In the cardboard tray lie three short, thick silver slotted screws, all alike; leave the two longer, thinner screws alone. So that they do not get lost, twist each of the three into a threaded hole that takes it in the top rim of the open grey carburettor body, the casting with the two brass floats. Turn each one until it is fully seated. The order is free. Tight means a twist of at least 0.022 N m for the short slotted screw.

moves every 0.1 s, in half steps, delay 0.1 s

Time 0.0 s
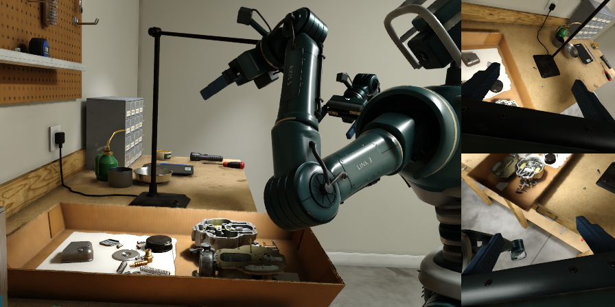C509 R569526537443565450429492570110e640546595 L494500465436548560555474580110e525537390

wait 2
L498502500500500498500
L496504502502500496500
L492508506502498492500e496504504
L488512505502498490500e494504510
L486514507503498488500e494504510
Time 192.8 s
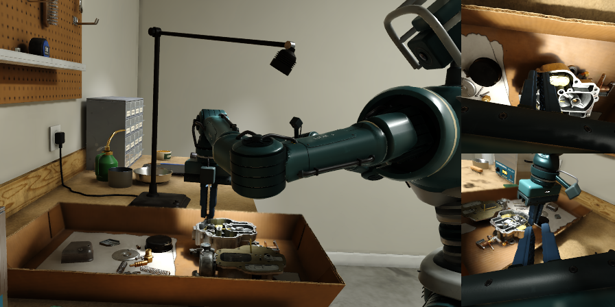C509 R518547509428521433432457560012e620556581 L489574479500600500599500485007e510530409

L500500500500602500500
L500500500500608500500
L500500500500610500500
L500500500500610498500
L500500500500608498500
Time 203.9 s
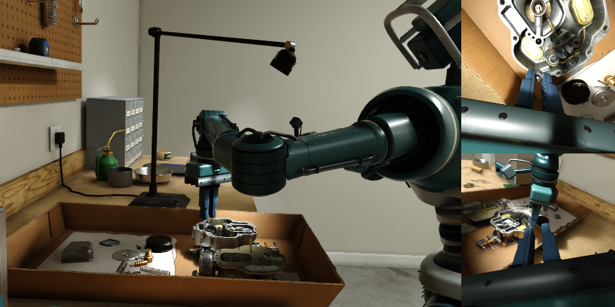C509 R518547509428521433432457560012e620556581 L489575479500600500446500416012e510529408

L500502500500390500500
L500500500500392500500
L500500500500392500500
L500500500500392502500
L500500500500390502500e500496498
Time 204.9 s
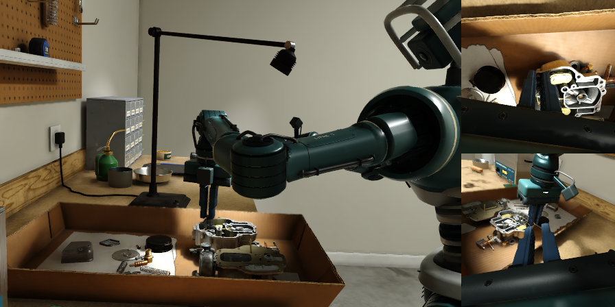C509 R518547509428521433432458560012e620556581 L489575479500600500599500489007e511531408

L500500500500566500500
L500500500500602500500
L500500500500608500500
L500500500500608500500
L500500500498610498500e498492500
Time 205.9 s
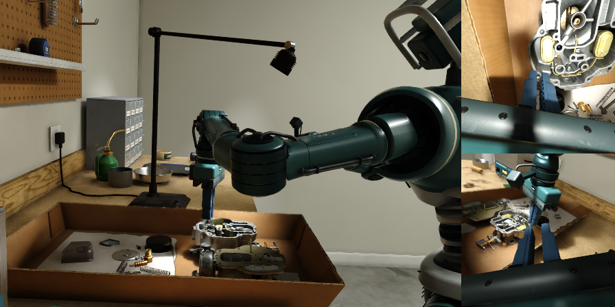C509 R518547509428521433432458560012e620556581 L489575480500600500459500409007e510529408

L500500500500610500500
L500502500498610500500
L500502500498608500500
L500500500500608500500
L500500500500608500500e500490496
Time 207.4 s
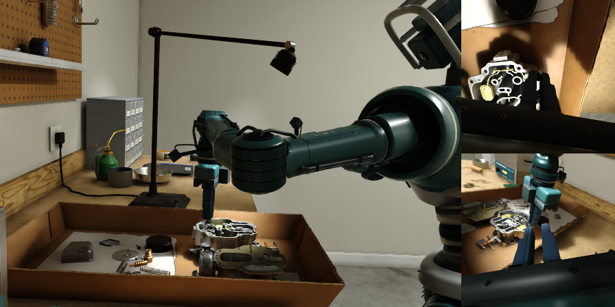C509 R518547509428521433432458560012e620556581 L489575480500600499540501592007e510529408

L500502500500608498500
L500502500500602500500e500492496
L500502500500564500500
hold
hold
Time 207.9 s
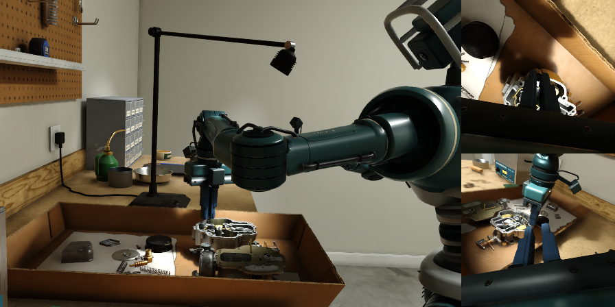C509 R518547509428521434432458560012e620556581 L489575479500600500590500545007e510527408

hold
L500500500500452500506
L500500500500406500500
L500500500500392500500
L500500500500392500500
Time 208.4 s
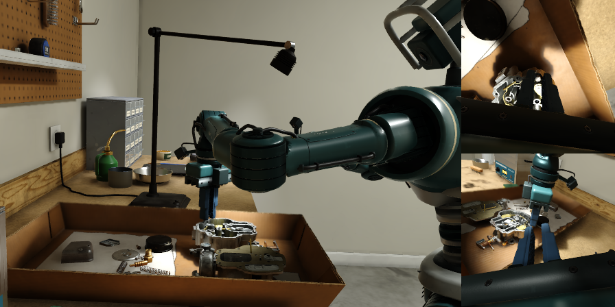C509 R518547509428521433432458560012e620556581 L489575479500600500553500585013e510528408

L500500500500390502500
L500500500500390502500
L500500500500392500500
L500500500500392500500e500496498
L500500500500392500500
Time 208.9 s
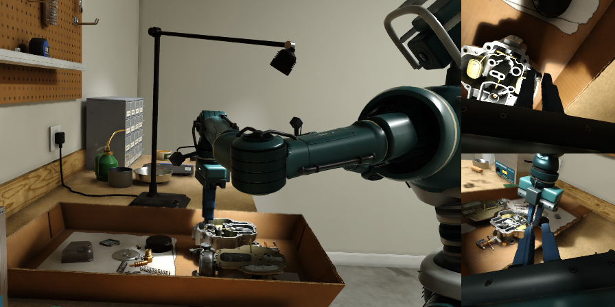C509 R518547509428521433432457560012e620556581 L489575479500600500453500588013e510528408

L500500500500390500500
L500500500500390502500
L500500500500392502500
L500500500500392500500
L500500500502392500500
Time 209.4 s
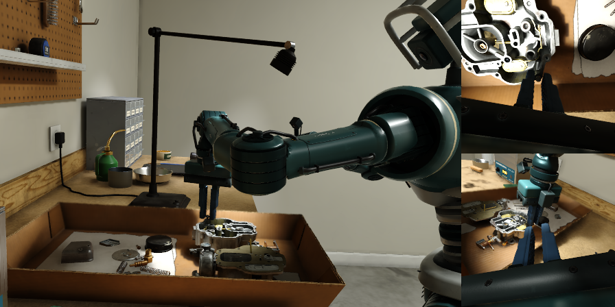C509 R518547509428521433432458560012e620556581 L489575479500600500400500504013e510529408

L500500500502392500500
L500500500500390500500e500496498
L500500502500390500500
L500500500500390500500
L500500500500392500500
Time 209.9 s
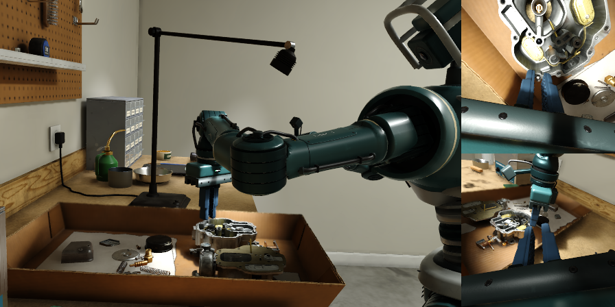C509 R518547509428521433432457560012e620556581 L489575479500600500446500416013e511529408

L500500500500392500500
L500500500500390500500
L500500500500390500500
L500500500500392500500
L500500500500392502500e500498498
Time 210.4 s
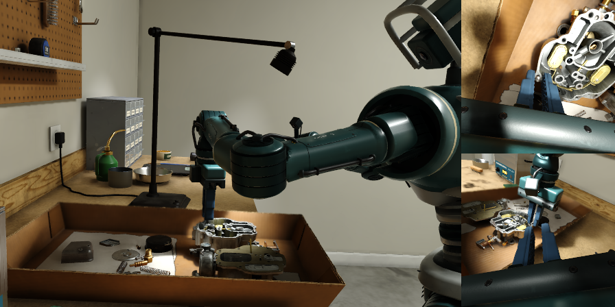C509 R518547509428521433432458560012e620556581 L489575479500600500545500411013e511531408

L500500500500392502500
L500500500500390500497
L500500500500390500497
L500500500500406500497
L500500500500484500500
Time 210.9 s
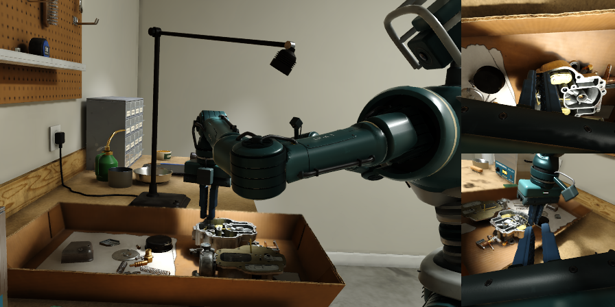C509 R518547509428521433432458560012e620556581 L489575479500600499599500490007e511531409

L500500500500566500500
L500500500500602500500e500490494
L500500500500608500497
L500500500500610498500
L500500500500610498500
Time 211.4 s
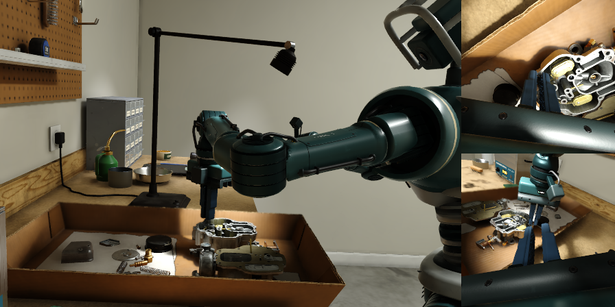C509 R518547509428521433432458560012e620556581 L489575479500600500558500418006e510530408

L500500500500608500500
L500500500500608500500
L500500500500610500500
L500500500500610500500
L500500500498608500500
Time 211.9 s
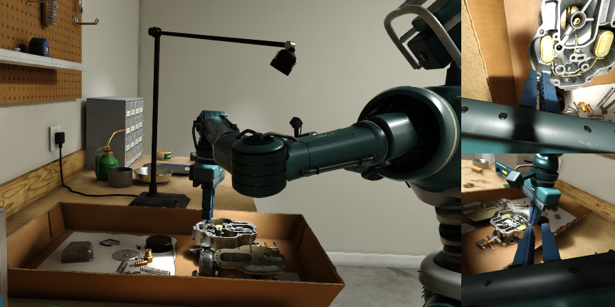C509 R518547509428521433432458560012e620556581 L489575480500600500459500409006e511530408

L500500500498608500500
L500500500500608498500e500492496
L500500500500610498500
L500500500498610500500
L500500500498608500500
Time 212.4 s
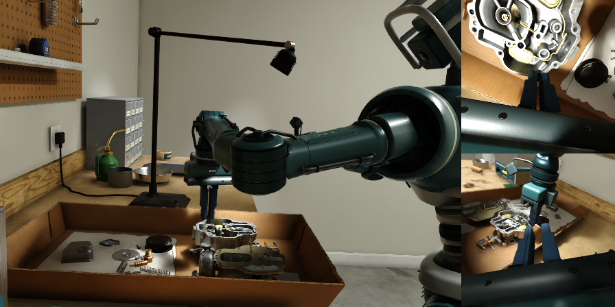C509 R518547509428521433432457560012e620556581 L489575480500600500401500490006e510529408

L500500500500608500500
L500500500500610500500
L500500500500610500500
L500500500500610500500
L500500500500608500500
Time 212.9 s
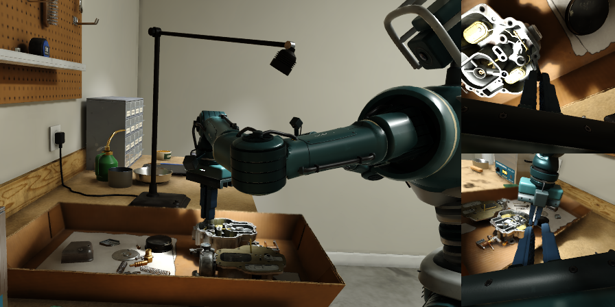C509 R518547509428521433432458560012e620556581 L489575480500600500441500581006e510529408

L500500500500608500500
L500500500500608500500e498490502
L500500500500610500500
L500500500500610500500
L500500500500608500500
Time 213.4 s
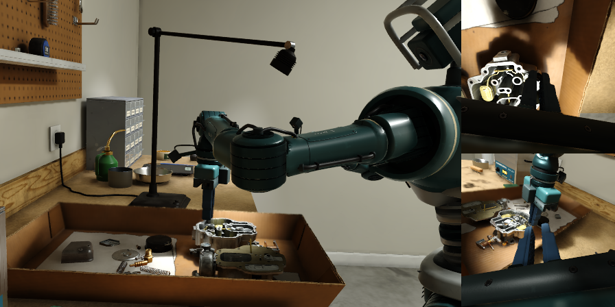C509 R518547509428521434432458560012e620556581 L489575479500600500540500592006e510528408

L500500500500608500500
L500500500500602500500
L500500500500564500500
L500500500500522500500
hold
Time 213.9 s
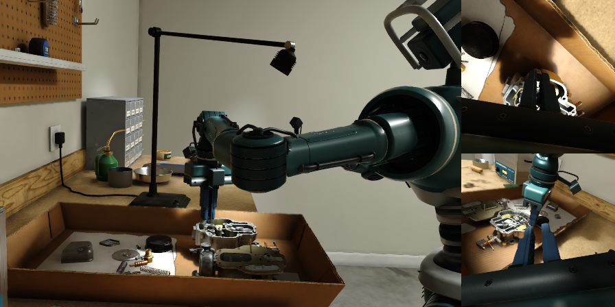C509 R518547509428521433432457560012e620556581 L489575479500600500590500545006e510528408

hold
L500500500500452500506
L500500500500406500500
L500500500500392500500
L500500500500392500500
